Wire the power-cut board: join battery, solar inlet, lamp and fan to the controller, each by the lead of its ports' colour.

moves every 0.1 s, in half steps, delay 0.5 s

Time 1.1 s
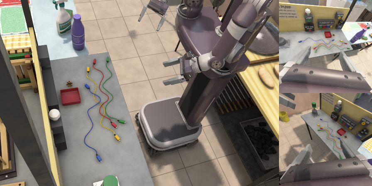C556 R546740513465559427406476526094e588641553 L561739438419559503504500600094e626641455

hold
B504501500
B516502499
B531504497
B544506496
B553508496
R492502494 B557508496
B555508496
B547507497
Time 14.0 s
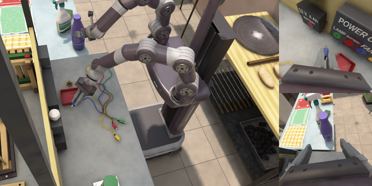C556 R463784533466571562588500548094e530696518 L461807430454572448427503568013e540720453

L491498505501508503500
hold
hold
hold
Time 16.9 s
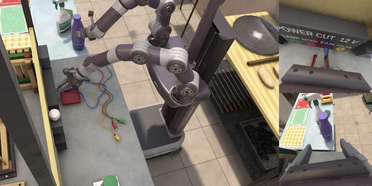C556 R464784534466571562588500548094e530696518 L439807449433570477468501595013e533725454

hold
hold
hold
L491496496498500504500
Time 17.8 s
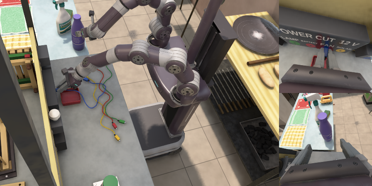C556 R464783534466571562588500548094e530696518 L437807449433570477468500595013e531725454

hold
L506498501500500500514
hold
hold
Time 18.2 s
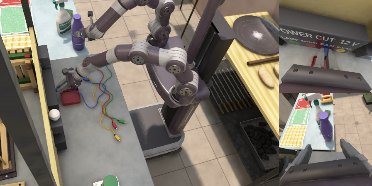C556 R463784533466571562588500548094e530696518 L437807449432570477468500595013e533725454

L504498500
L504498500
R506502507 L512490503
R515510522 L524482506
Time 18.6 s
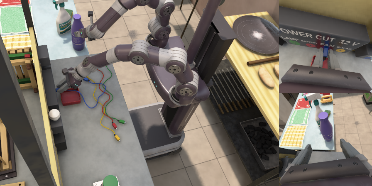C556 R463784533466571562588500548094e530696518 L437807449432570477468500595019e533725454

R533526549 L541470507500496500500
R549538573 L555464504501490498500
R557544586 L558474488501476498500
R558544584 L556490465501462498500
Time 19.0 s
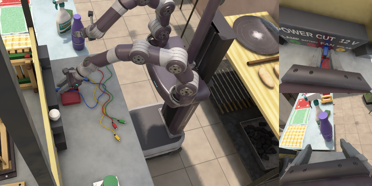C556 R463784534466571562588500548094e530696518 L438806449433570477468500595027e533724454

R542530559 L559504449501450498500
R524514530e505502509 L564508443501442498500e508506506
R509504510e495498502 L567510442501440498500
L571512441499440497500
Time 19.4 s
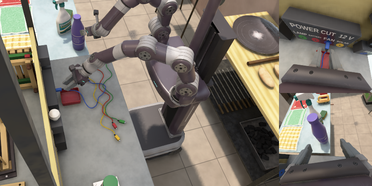C556 R471791546466571562588500548094e533696522 L447800450434570473463500593027e539718455

L573514442499440497500
R504498500 L575516443499440497500
L574518445498440499500
L575520447500440500500
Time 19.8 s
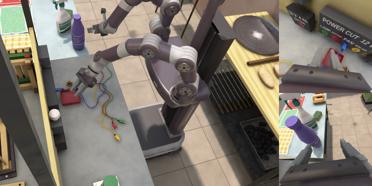C556 R478796556466571562588500548094e535697527 L458801441446571455435499576027e543716456

L575520447500440500500
L577522448498438499500
L575524452499438497500
L574526456499440497500
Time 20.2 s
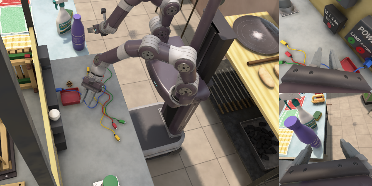C556 R478797557466571562588500548094e535697527 L475804427474571435407500537027e542717455

L574530456498440499500
L573534457498442499500
L566534463500448500500
L557530470500454500500
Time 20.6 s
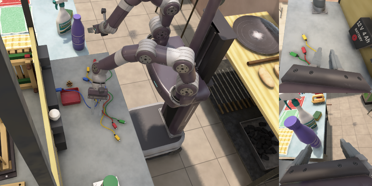C556 R478797557466571562588500548094e535697527 L491809416505571430400500493027e540720452

L539522480500468500500
L520512489500484500500
hold
hold
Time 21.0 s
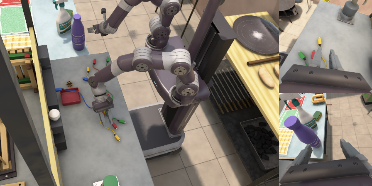C556 R478797557466571562588500548094e535697527 L505815408532571437411500455027e536726445

hold
hold
hold
R502496501
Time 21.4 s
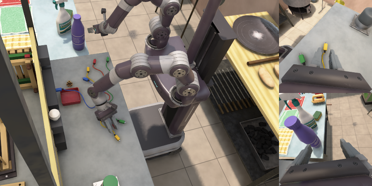C556 R478797557466571562588500548094e535697527 L513821403546571446424500435027e534729439

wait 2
R503498499
hold
L503500497
L508510492500498500500
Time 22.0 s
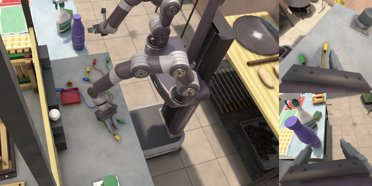C556 R478796557466571562588500548094e535697527 L513821403546571446424500435027e534729439

L513520486500496500500
L517524481
L517524481500498500500
L516522483
L514518487
L510510491
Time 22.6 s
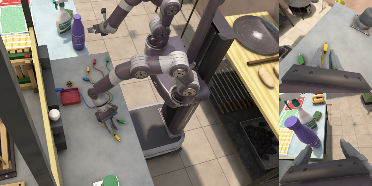C556 R479796557466571562588500548094e535697527 L514822402547570447425500434027e534730438

L507504494
L503502497
L503502499500500500473
hold
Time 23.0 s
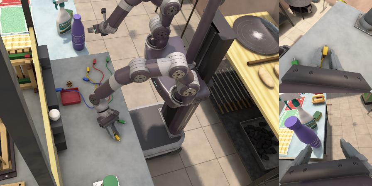C556 R479796557466571562588500548094e535697527 L517828398548570448426500433027e533733436

hold
hold
hold
hold
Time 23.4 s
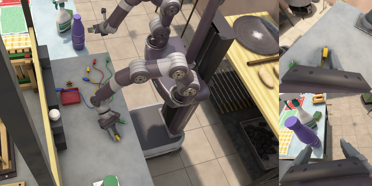C556 R479796557466571562588500548094e535697527 L518829397548570447426500433024e533734435

L503494499
L501484503500502500500
L489464510500508500500
L475450522500518500500
L457446538500532500500
L440448553500546500500
L429450563500552500500
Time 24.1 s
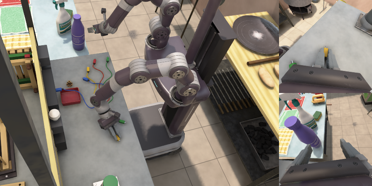C556 R478796557466571562588500548094e535697527 L518829397548570447426500433013e533734435

L425452568500554500500
L425454568500556500500
L425456568499556502500
L426460570501556503500
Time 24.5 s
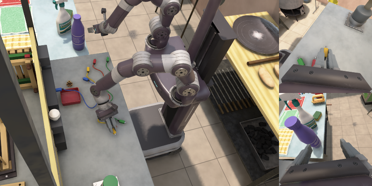C556 R479796557466571562588500548094e535697527 L511818403537570439415500448013e536727440

L423462571501556503500
L423466571499558502500
L423470571499558502500
L423474571501556503500
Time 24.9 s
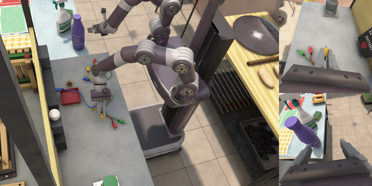C556 R478796557466571562588500548094e535697527 L494808418510570429401501487013e539721451

L421480573502558501500
L422488571502558501500
L424496565501558503500
L423508563501560503500
